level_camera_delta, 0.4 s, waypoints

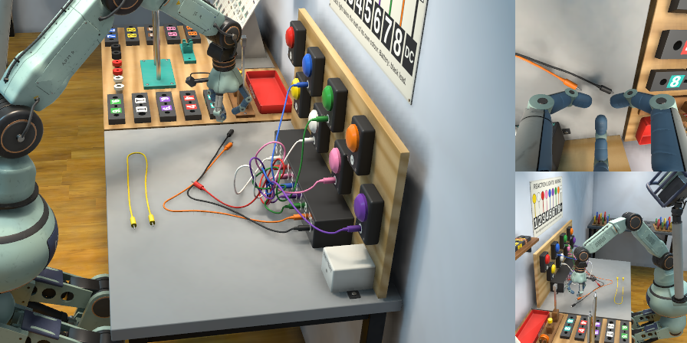R -51 914 1806, 5 99 12, 32 -13 94, 30, tips 0 -23 133, 20 11 133, -19 11 132. Base. Camera 988, 2 52 86, 100 -4 0

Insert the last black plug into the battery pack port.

R502572498500502500499t500500500i500500500m500500500 B500500500
